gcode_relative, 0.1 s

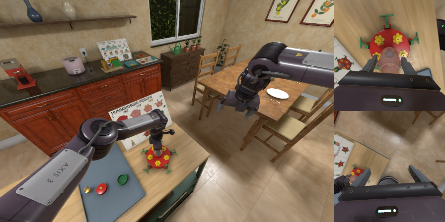R 549 -342 413, 27 -11 -96, -38 -92 -1, 110. L 575 17 107, 0 0 -100, -100 -4 0, 68. Base. Camera 142 -8 805, 75 -5 -66, -7 -100 0

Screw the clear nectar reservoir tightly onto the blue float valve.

T2 G91 G1 X0.0 Y0.0 Z0.0 A0.0 B0.1 C11.9 S67.7
